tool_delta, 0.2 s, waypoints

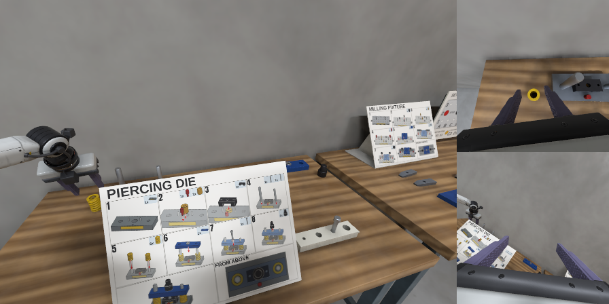R 255 2 114, -34 7 94, 84 -42 34, 128. L -477 427 535, -19 88 43, 92 0 40, 62. Base. Head 28 28. Camera 1398, 0 47 88, 100 0 0

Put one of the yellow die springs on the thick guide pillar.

R499499499 L484500531 B499500500
